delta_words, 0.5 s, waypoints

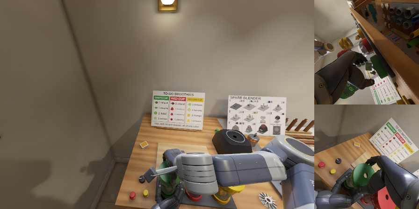R 52 444 233, -1 100 0, -16 0 99, 83, tips 17 -2 125, 26 96 125, 7 97 125, -10 43 56, -22 42 51. L 52 548 230, 8 17 98, -100 -1 9, 58, tips 16 -12 125, 22 -84 125, 4 -85 125, -12 -87 121, -28 -87 109. Base. Camera 614, 0 50 87, 100 0 0

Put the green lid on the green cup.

R right 3 down 6 cw 57 tipright 1 close 15t503565484i496466498m499467495r500500500l500500500 L left 1 tipaway 0 close 15t507440473i499536491m500520496r500510499l500506501 B500500500
